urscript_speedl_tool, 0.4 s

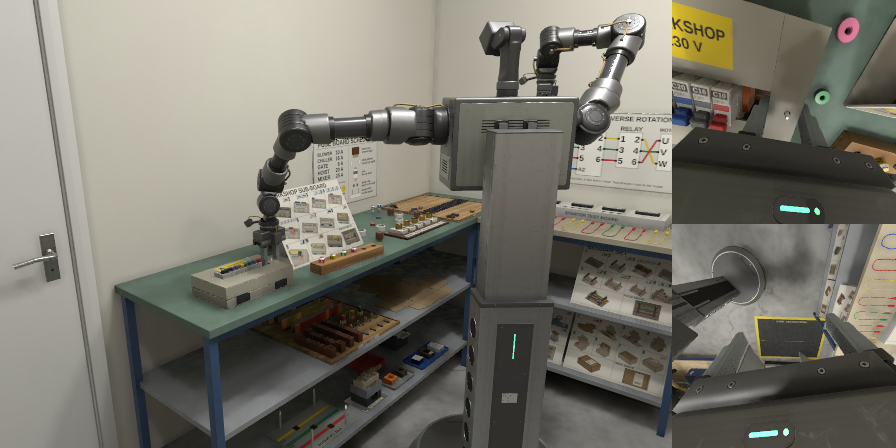R 770 104 1944, 0 100 0, 43 0 90, 110. L -233 574 1672, -1 100 0, 65 1 76, 39. Base. Camera 635, 0 25 97, 100 1 0

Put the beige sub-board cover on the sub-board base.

speedl(in_tool([0.000, 0.000, 0.000, 0.00, 0.00, 0.00]), a=5) # right
rq_move(0) # right
speedl(in_tool([0.001, -0.001, -0.051, -0.01, -0.01, -0.02]), a=5) # left
rq_move(131) # left
set_base([0.000, 0.000, 0.000])
